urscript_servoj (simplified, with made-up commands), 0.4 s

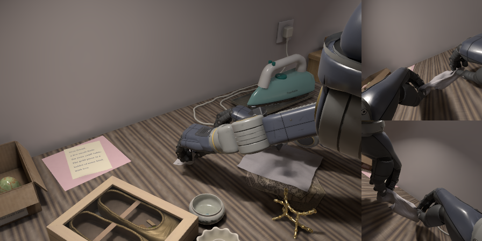R joints 107 7 -129 93 -10 -9 24, 535 -49 49, 62 30 -72, 72 15 68, 0, tips 16 44 122, 21 60 125, 4 60 125, -12 55 121, -28 57 109. L joints -81 73 122 102 4 -26 -71, 511 65 47, 35 -11 -93, -92 -20 -32, 0, tips 16 -46 122, 21 -60 125, 4 -59 125, -12 -55 122, -28 -57 109. Torso joints 534. Camera -20 550 572, 67 -55 -51, -64 -77 -2
right: servoj([1.8649, 0.1294, -2.2435, 1.6248, -0.1781, -0.1494, 0.4103])
right: rq_move(254)
right: set_thumb([0.016, 0.044, 0.122])
right: set_index([0.021, 0.060, 0.125])
right: set_middle([0.004, 0.060, 0.125])
right: set_ring([-0.012, 0.055, 0.121])
right: set_little([-0.028, 0.057, 0.109])
left: servoj([-1.4166, 1.2681, 2.1374, 1.7740, 0.0646, -0.4611, -1.2319])
left: rq_move(255)
left: set_thumb([0.016, -0.046, 0.122])
left: set_index([0.021, -0.060, 0.125])
left: set_middle([0.004, -0.059, 0.125])
left: set_ring([-0.012, -0.055, 0.122])
left: set_little([-0.028, -0.057, 0.109])
set_torso([0.534])

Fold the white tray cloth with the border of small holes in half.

right: servoj([1.8819, 0.0985, -2.3020, 1.6317, -0.7320, -0.2215, 0.8731])
right: rq_move(255)
right: set_thumb([0.017, 0.054, 0.118])
right: set_index([0.020, 0.050, 0.122])
right: set_middle([0.004, 0.057, 0.123])
right: set_ring([-0.012, 0.055, 0.122])
left: servoj([-1.3561, 1.3929, 2.1468, 1.7467, -0.1094, -0.3548, -1.2643])
left: set_thumb([0.017, -0.056, 0.118])
left: set_index([0.021, -0.050, 0.122])
left: set_middle([0.004, -0.055, 0.123])
